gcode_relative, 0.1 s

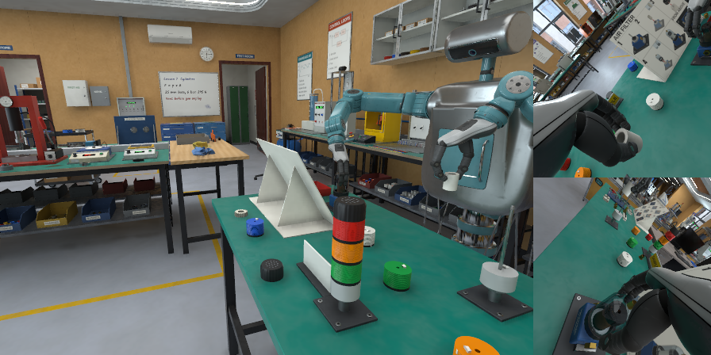R 495 -189 117, 0 -1 -100, 40 92 -1, 65, tips 15 7 124, 24 87 126, 6 87 125. L 447 220 225, 0 0 -100, -94 34 0, 22, tips 16 -29 124, 21 -63 125, 5 -67 125. Base. Camera 1084 731 398, -29 -92 -25, -95 31 -2

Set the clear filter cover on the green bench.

T1 G91 G1 X-1.1 Y-0.4 Z0.0 A0.0 B0.0 C-6.3 S65.5
T2 G91 G1 X0.0 Y0.0 Z0.0 A0.0 B0.0 C0.0 S7.0
